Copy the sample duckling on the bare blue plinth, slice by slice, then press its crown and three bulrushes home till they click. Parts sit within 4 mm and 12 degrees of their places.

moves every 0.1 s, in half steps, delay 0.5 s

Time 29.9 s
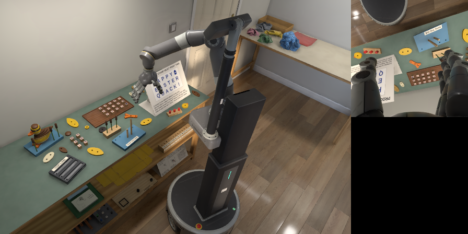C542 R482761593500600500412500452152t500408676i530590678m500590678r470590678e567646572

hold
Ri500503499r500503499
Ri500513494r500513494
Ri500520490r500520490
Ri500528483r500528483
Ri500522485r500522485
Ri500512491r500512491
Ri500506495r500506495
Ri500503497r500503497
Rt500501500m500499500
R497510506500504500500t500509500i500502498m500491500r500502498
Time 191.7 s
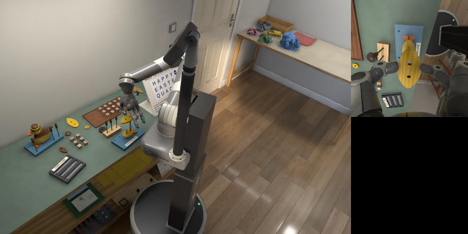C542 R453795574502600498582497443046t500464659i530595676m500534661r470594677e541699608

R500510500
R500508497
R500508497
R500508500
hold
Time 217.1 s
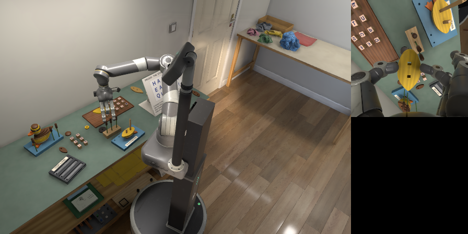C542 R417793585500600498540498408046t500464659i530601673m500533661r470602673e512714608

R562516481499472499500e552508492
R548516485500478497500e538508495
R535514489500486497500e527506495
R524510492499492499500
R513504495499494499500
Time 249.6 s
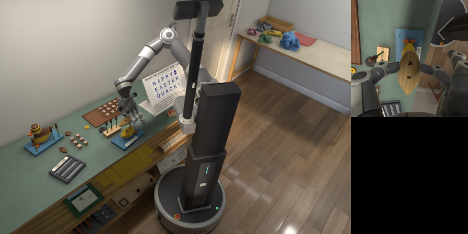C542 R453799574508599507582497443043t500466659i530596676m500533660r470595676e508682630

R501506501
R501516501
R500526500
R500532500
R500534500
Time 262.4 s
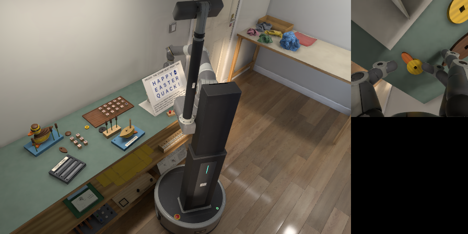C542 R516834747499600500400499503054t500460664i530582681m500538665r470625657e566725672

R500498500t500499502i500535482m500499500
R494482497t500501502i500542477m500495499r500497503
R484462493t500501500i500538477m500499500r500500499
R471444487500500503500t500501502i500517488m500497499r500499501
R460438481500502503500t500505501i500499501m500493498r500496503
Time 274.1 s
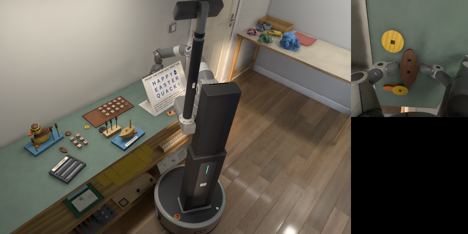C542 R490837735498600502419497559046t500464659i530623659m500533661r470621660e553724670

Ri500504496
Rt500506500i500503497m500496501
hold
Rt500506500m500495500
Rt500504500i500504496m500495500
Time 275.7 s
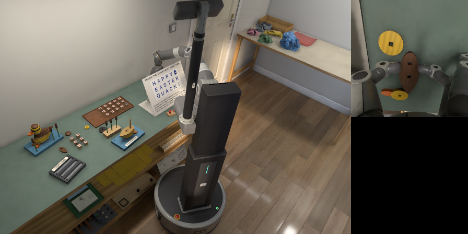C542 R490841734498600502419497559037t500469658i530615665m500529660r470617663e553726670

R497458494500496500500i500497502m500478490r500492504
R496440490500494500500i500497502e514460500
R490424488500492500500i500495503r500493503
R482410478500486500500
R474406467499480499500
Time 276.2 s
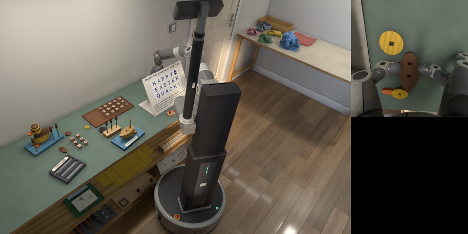C542 R490839734498600502419497559036t500469658i530612667m500529660r470608670e553725670

R461418449499468499500t500515493i500497502r500497501
R449434432497458500500i500496502r500498501e494452486
R443446424499454499500e490460485
R441452422499450499500
R441454419499448499500i500498501
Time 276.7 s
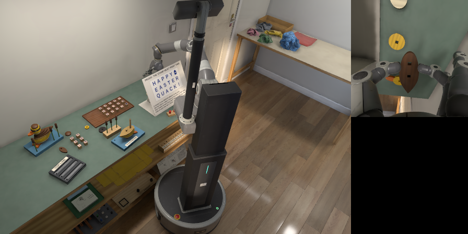C542 R488821731497600503415496552036t500469659i530606671m500528660r470597675e556711669

R444454417499450499500
R446454415500450500500i500497501
R447454414499448501500e483472483
R451454412497448500500e483474483
R454456412499448499500i500497501e480474481
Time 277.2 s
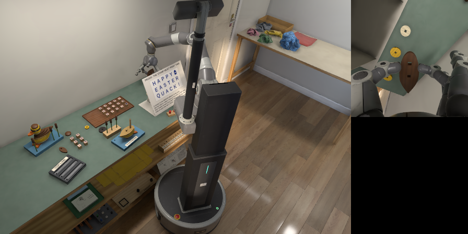C542 R474803713497600501401497515036t500469659i530601674m500529660r470595676e554697664

R457454409500446500500e478472479
R461456405500446500500e480472478
R466460405500446500500e481474479
R469468402499444499500e480480481
R473482397499442499500e478486482
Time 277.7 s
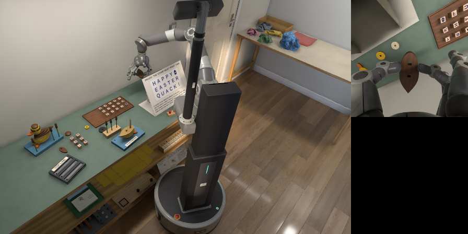C542 R459791689497600499406497466036t500469659i530598675m500529660r470595676e549687659

R478494393499442499500e478490485
R485504394500442500500e478494488
R489510393500442500500e477498489
R496516391499442499500
R500516390497442500500
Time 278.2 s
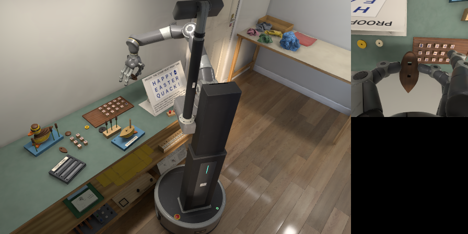C542 R449779663498600498436498423036t500469659i530595676m500529660r470595676e544680653

R504516391499442501500
R509514392500444500500e474502487
R513514391499444499500e469506487
R516516394499446499500e470504485
R517518395499446501500e467504482
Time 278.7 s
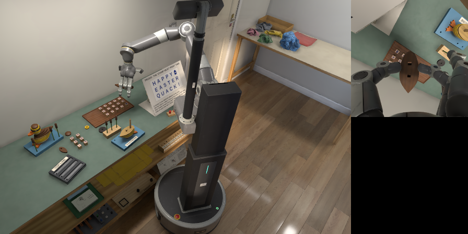C542 R445781634500600498488498401036t500469659i530595676m500529660r470595676e537678649

R520522395499448501500e463508481
R519526405499452499500e458512480
R518530418499458499500e460514481
R515528435499468501500e466514484
R513524449499474501500e471514487
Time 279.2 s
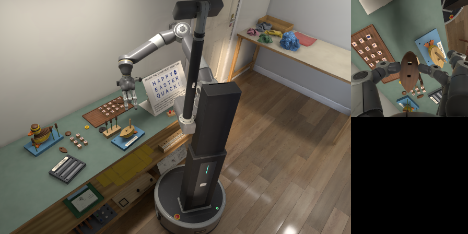C542 R447785603501600498541498409036t500469659i530595676m500529660r470595676e529678645

R508518466500482500500e479512491
R505512477499490499500
R503506489
R501502499499498501500
hold
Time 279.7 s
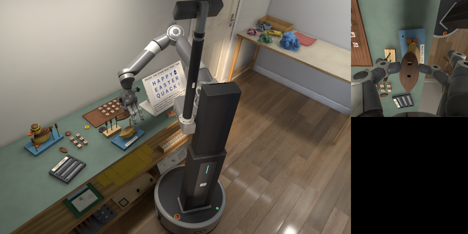C542 R452793579502600499575498434036t500469659i530595676m500529660r470595676e518681639

R500498500
hold
hold
R502502504497502503500
R500504506496502504500
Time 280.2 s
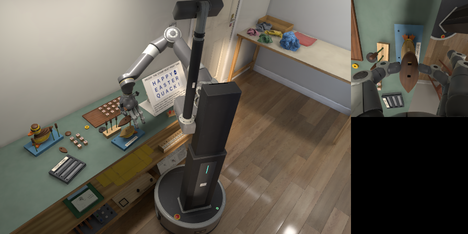C542 R453796574502600498581497442036t500469659i530595676m500529660r470595676e514683638

R502506504
R501506501497500500500
R500510500
R500510500
R501510499
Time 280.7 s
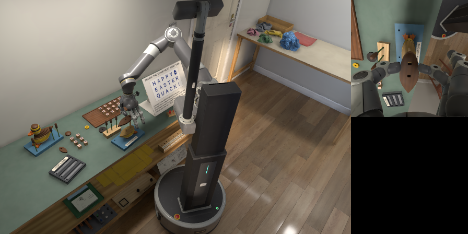C542 R453796574501600497581498442036t500469659i530595676m500529660r470595676e515683638

R500508497
R500508497
R500508500
hold
hold
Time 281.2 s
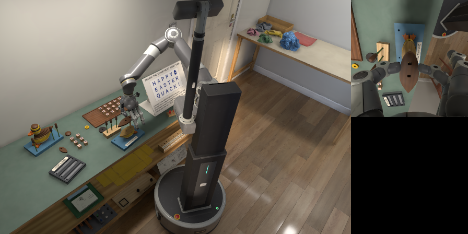C542 R453798574500600495581497442036t500469659i530595676m500529660r470595676e516685640

hold
R500506500
R500514500
R500524500
R500532500
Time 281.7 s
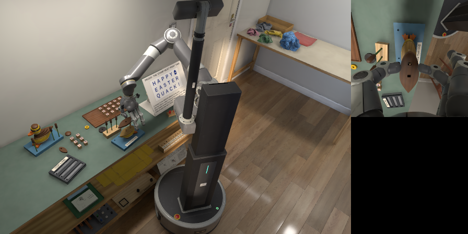C542 R453800574500600495581497442036t500470659i530595676m500529661r470595676e515686640

R501536501
R501536501
R500534500e490524504
R500532500e490524504
R499524501e492518503
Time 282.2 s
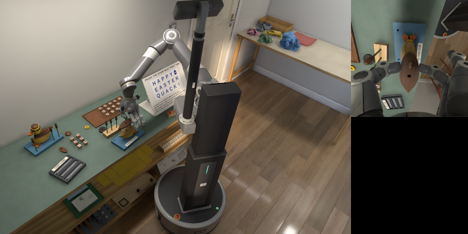C542 R453804574500600496581497442036t500470659i530595676m500529661r470595676e513687640

R500512500
R500508500
R501508501
R500510500
R500512500
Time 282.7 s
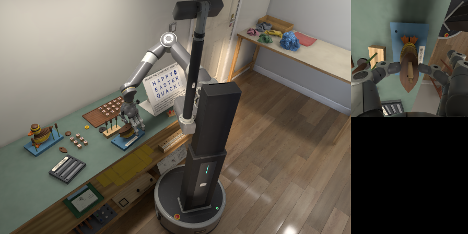C542 R453814574500600495581497442036t500470659i530595676m500529661r470595676e510694640

R500508500
hold
hold
R500504500
R500506500
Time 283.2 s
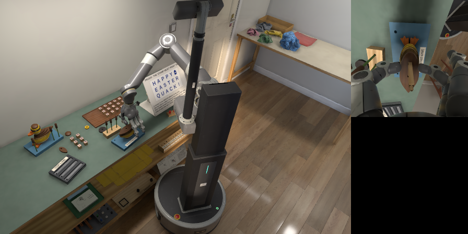C542 R453817574500600495581497442036t500470659i530595676m500529661r470595676e509695640

R500508500
R500508500
hold
hold
R501500501
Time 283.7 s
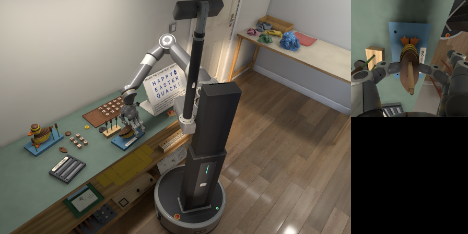C542 R453818574500600496581497442036t500470659i530595676m500529661r470595676e508696640

hold
Rt500511494m500483493
R500500500t500504498m500494498
Rt500499500m500501500
Rt500497500m500502500
Rt500496500m500504500
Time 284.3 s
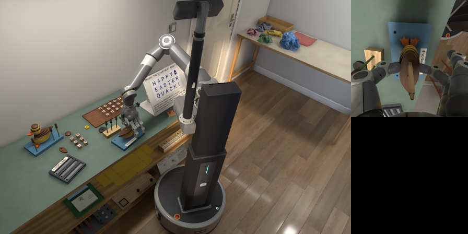C542 R453819574500600495581497442036t500470659i530595676m500529661r470595676e508697640

Rt500493500i500507497m500506500r500507497
Rt500495500i500516491m500504500r500516492
Ri500517490m500502499r500517491
Ri500516489r500516490
Ri500514490r500514489
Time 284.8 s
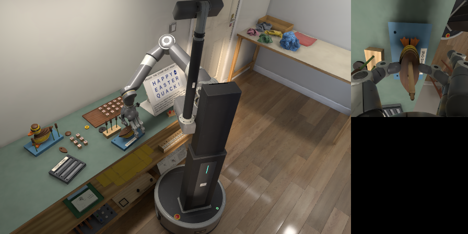C542 R453819574500600496581497442038t500469658i530595676m500530661r470595676e508697640

Ri500510492r500512491
Ri500507494r500508493
Ri500504497
R500496500i500503498r500502498
R501476501
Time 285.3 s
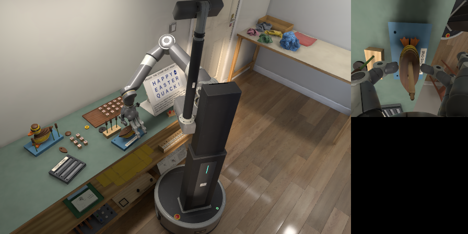C542 R453819574500600495581497442048t500463658i530614665m500534660r470614666e508697640

R503454503
R506432506500502500500e530462506
R513420512500506500500
R535432533500514500500
R558454555501522499500
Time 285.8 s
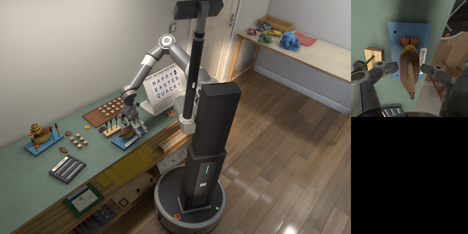C542 R453818574500600495581497442048t500463658i530625657m500534660r470624657e508697640

R572482569501526499500e586468537
R575504574501528499500e586482540
R575516574501530499500e584486536
R575516574501530499500e586484529
R578516574501530499500e587486522
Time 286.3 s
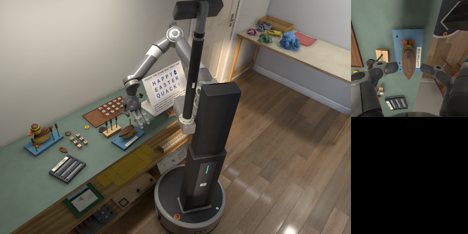C542 R459801579499600496576498435048t500463658i530625657m500535660r470625657e518685643

R578518574501530499500e588486518
R575518574501528499500e587488513
R574518573501528499500e586490508
R577518573501530499500e586490502
R577516573501530499500e586490496
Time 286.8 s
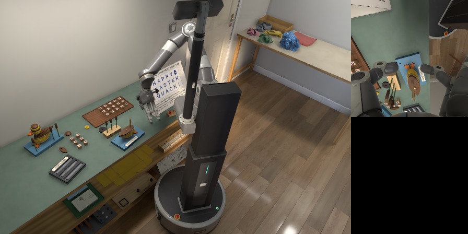C542 R479802600498600497556499417048t500463658i530625657m500535660r470625657e542679652

R575516574503528497500e583492494
R575518574503528497500e578494491
R575516574501530499500e577494485
R575516574501530499500e575496483
R575516574501530499500e569498483
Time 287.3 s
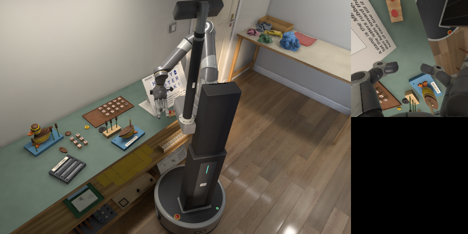C542 R500807620498600498530499405048t500463658i530625657m500535660r470625657e568676655

R575516574501528499500e565500481
R577518573501528499500e560504480
R575518574501530499500e558506480
R575516574501530499500e553508482
R575516574501530499500e549510483
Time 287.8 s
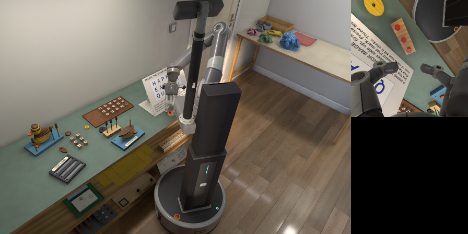C542 R521812641499600499503499400048t500463658i530625657m500535660r470625657e591675652

R575516574501530499500e548514485
R574516573501528499500e542518488
R577518573501528499500e541518489
R575518574503530500500e537522491
R575518574500530500500e535524492
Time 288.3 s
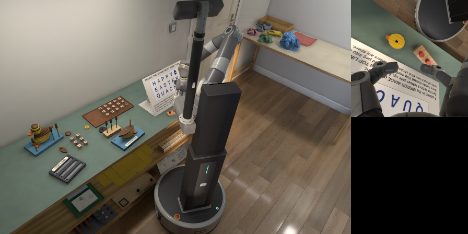C542 R543817661500600500474499403048t500463658i530625657m500535660r470625657e608676647

R574516573500528500500e530526495
R570514566501526499500e525522497
R561512561501524499500e521526501
R551512551501520499500
R541510539501516499500
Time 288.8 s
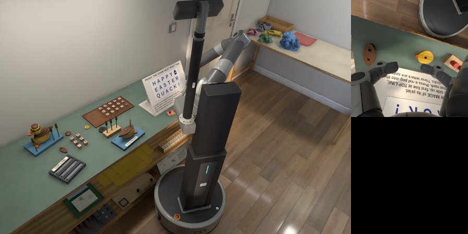C542 R564822682500600500448500414048t500463658i530625657m500535660r470625657e621681643

R529506528503510500500
R516502518503506500500
R509502508
hold
hold
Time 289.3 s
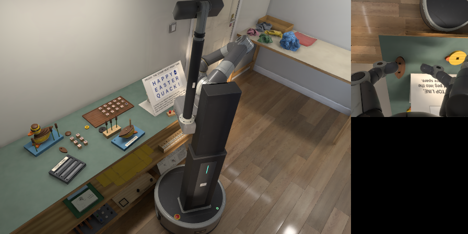C542 R581826698500600499431499428048t500463658i530625657m500535660r470625657e627689643

hold
hold
hold
R497498500
hold
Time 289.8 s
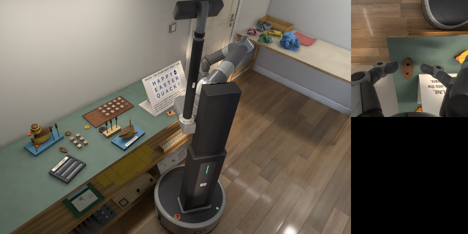C542 R584826702500600500428500431048t500463658i530625657m500535660r470625657e629691643

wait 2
Rr500488509
Rr500487510
Rr500487510
Rr500486509
Rr500486508
Rr500486508
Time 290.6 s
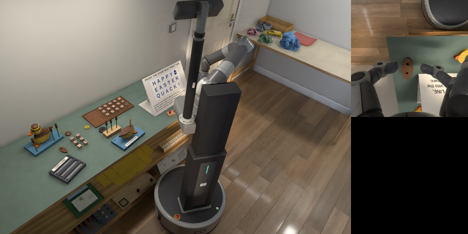C542 R584826701500600501428500431048t500463658i530625657m500535660r470625657e628690643

Rr500487507
Rr500490505
hold
hold
R513504515
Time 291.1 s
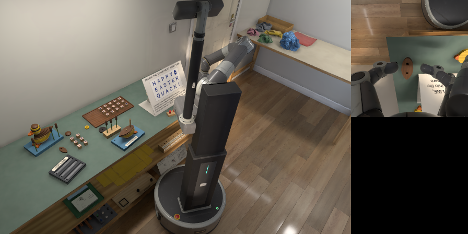C542 R584826701500600501428500431048t500463658i530625657m500535660r470604671e628690643

R531508532500502500500
R544514547
R551516554499500499500
R548520551e510542512
R544522547500500500500
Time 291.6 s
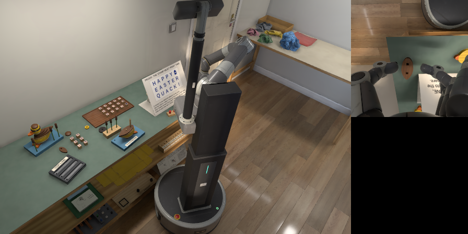C542 R584826701500600501428500431048t500463658i530625657m500535660r470591678e628690643

R533524535
R522524524
R509526511
R503528503
R500520500
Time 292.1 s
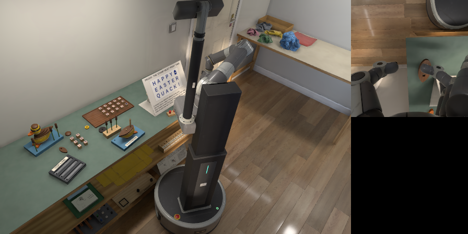C542 R595830714500600499427500431048t500463658i530625657m500535660r470591678e630699646

Rr500498501
Rr500496502
Rr500493503
R501508496r500491503
R510508487r500490504
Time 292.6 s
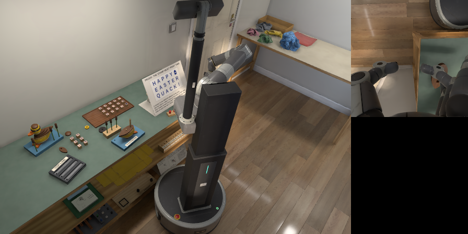C542 R600836719499600499427499431048t500463658i530625657m500535660r470592677e631706648

R521510478r500489504
R528510474r500489504
R528510474
R519510483
R510506493
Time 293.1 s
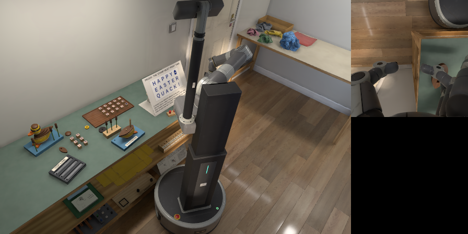C542 R600837719497600499427497431048t500463658i530625657m500535660r470592678e632707648

R506492497r500489504
R504476498r500490504
R501466499r500495502e497472492
R500464500r500505499
R500480500r500508497
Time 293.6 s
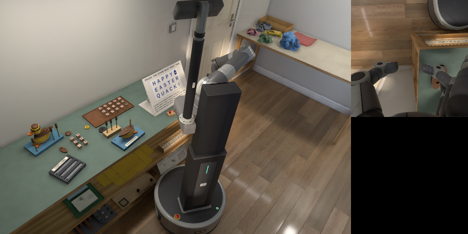C542 R605837714497600499427497432048t500463658i530625657m500535660r470591678e635705644

Rr500507497
Rr500504498
hold
R499498499m500500501r500528485
R486492492r500534479
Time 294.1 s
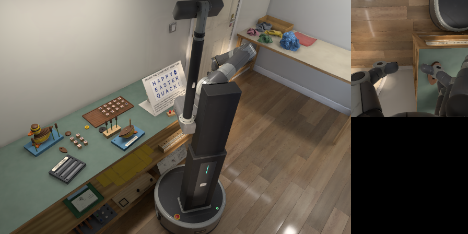C542 R606831714500600500427500432048t500463658i530625657m500535660r470583681e635700642

R471488487499502501500
R454490481
R443494476499500501500r500506495
R440496473497500503500e489492506
R443500476e489496506
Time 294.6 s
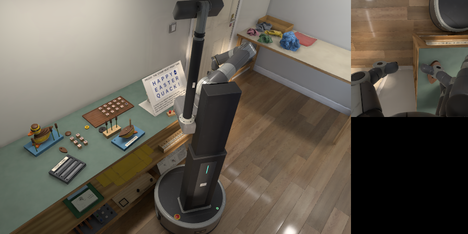C542 R606830714500600500427500431048t500463658i530625657m500535660r470595676e634699642

R453502480e487496507
R461502483
R473502488
R484502493
R493500496
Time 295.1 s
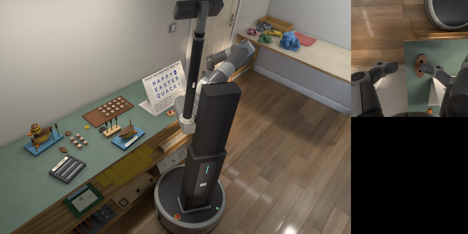C542 R593828709499600498427498432048t500463658i530625657m500535661r470625657e631695643

hold
hold
hold
R500526508t500501500m500498499
R500552514500498503500t500506499i500497502m500491497r500495504
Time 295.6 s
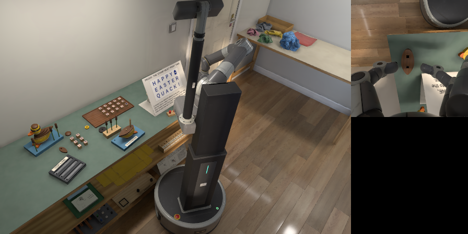C542 R584828705498600498427497432048t500463658i530625657m500535661r470625656e628694645

R500556511t500501500i500499500m500498499r500499501
R500542503t500507497i500498502m500490496r500496504
R500526500501500499500t500501500i500505496m500502501r500502498
R500516500i500505496m500502501
R500508500i500504496
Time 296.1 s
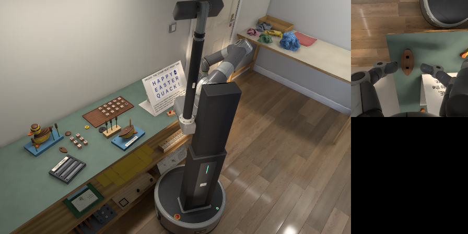C542 R583832705498600498427497432047t500463658i530625657m500534661r470625657e628696646

Rr500503497
Rr500503497
Rr500503497
Rt500505500m500496500r500505495
Rt500506500m500495500
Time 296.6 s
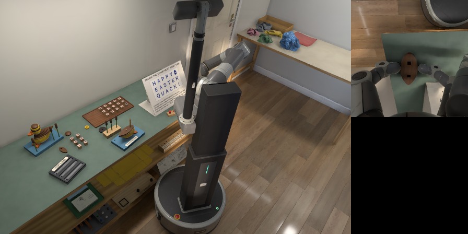C542 R583841706497600498427497431039t500468658i530623659m500530660r470620661e627703650

hold
Rm500495500
Rt500499499m500498499r500506495
Rt500501498i500495505m500495498r500503498
Ri500493506r500498502
Rt500503499i500493506m500495499r500493505
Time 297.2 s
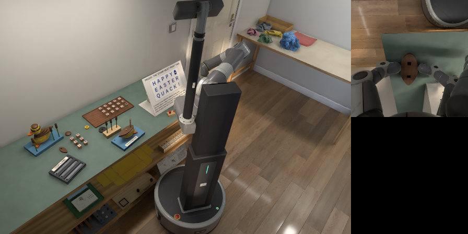C542 R584841706497600498427497431035t500470658i530624657m500528660r470618662e627703650

Ri500492506r500492506
Ri500492506r500493505
Ri500492506r500492505
R500500500t500504498i500492505m500493497r500493505
R499494499t500509496i500496502m500487494r500495503e506502497
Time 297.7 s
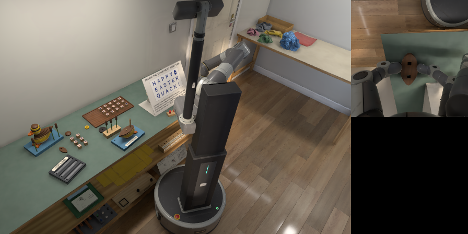C542 R583841706497600498427497431033t500470658i530620661m500526660r470620661e627703650

R497486497500498500500t500513494i500497502m500480490r500495503
R496472493i500494503m500479490
R493460487500496500500t500514494i500492504r500494503
R482450475500492500500i500494503r500494503
R472444463500488500500i500493503r500494503
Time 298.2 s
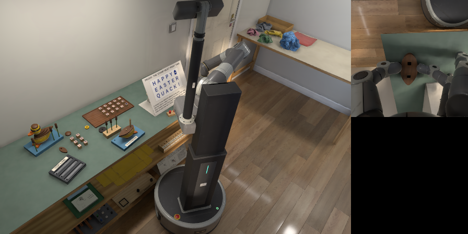C542 R583841706497600498427497431033t500471658i530608670m500526660r470608670e627703650

R458448443500480500500r500495502
R447458425497474500500t500514493i500495502r500495502e492454479
R441468417497474500500e488460483
R440474415499474501500e483462489
R437476415500472500500e479464493
